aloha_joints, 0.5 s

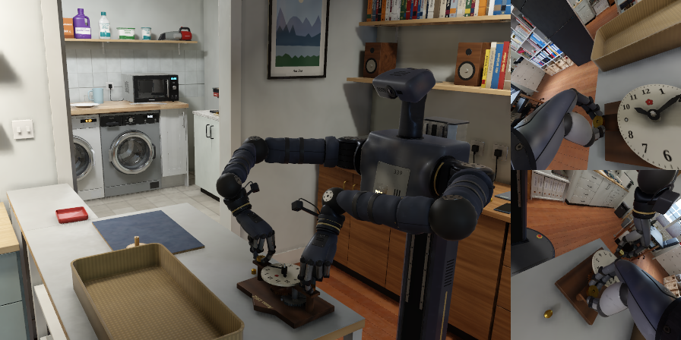R joints 92 37 -99 84 128 -68 -73, 519 -106 90, 0 0 -100, -35 94 0, 16, tips 15 30 124, 24 62 126, 6 61 125, -10 42 56, -22 42 51. L joints 92 30 -99 116 54 -97 114, 507 99 91, 1 -1 -100, -89 -45 0, 17, tips 15 -31 124, 24 -62 125, 7 -64 125, -10 -42 56, -22 -41 51. Torso joints 636. Base. Camera 1220 914 666, -54 -81 -25, -83 55 1
[1.613, 0.523, -1.730, 2.029, 0.945, -1.684, 1.983, 0.17, 0.015, -0.031, 0.124, 0.024, -0.062, 0.125, 0.007, -0.064, 0.125, -0.010, -0.042, 0.056, -0.022, -0.041, 0.051, 1.603, 0.649, -1.727, 1.470, 2.233, -1.191, -1.276, 0.17, 0.015, 0.030, 0.124, 0.024, 0.062, 0.126, 0.006, 0.061, 0.125, -0.010, 0.042, 0.056, -0.022, 0.042, 0.051, 0.636, 0.000, 0.000, 0.000]

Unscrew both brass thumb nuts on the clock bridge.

[1.781, 0.243, -1.935, 1.672, 1.492, -1.837, 2.722, 0.02, 0.017, -0.051, 0.117, 0.022, -0.052, 0.122, 0.006, -0.054, 0.121, -0.010, -0.042, 0.056, -0.021, -0.041, 0.052, 1.581, 0.358, -1.714, 1.122, 2.212, -1.757, -2.038, 0.01, 0.018, 0.051, 0.117, 0.022, 0.050, 0.121, 0.005, 0.052, 0.121, -0.011, 0.043, 0.055, -0.022, 0.042, 0.051, 0.636, 0.000, 0.000, 0.000]
